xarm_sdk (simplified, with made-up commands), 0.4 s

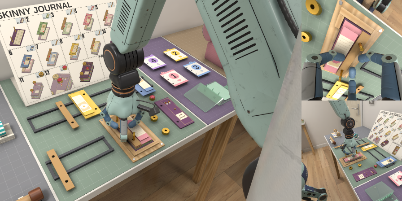R 405 -2 25, 0 0 -100, 0 100 0, 34, tips 0 -27 132, 21 13 131, -20 13 131. Base. Camera -40 278 582, 59 -50 -64, -59 -80 7
arm.set_servo_cartesian([404.8, -1.7, 25.2, -179.8, 0.1, -179.9])
arm.set_gripper_position(204)
arm.move_thumb(0.0, -26.5, 132.4)
arm.move_index(20.7, 13.2, 131.3)
arm.move_middle(-20.3, 13.3, 131.2)
base.move(0.0, 0.0, 0.0)

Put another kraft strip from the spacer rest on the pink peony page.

arm.set_servo_cartesian([404.7, -1.7, 25.2, -179.8, 0.1, -179.9])
arm.set_gripper_position(270)
arm.move_thumb(0.0, -30.8, 132.3)
arm.move_index(26.6, 15.1, 132.0)
arm.move_middle(-25.6, 15.2, 132.0)
base.move(-0.2, -0.2, 0.0)
